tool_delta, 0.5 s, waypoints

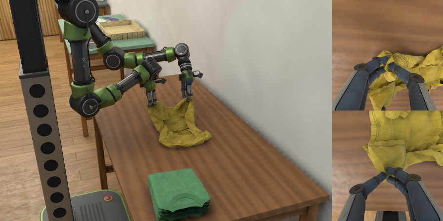R -94 772 1697, 5 100 8, 31 6 -95, 0, tips 0 -11 145, 12 5 147, -12 5 147. L 90 771 1747, 2 100 -6, 27 -6 -96, 0, tips 0 8 146, 12 -6 148, -12 -6 147. Base. Camera 876, -1 43 90, 100 3 0

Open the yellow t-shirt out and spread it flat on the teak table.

R509491365500500500500t500517493i500488494m500487494 L501508365500500500500t500483492i500514494m500513494 B500500500
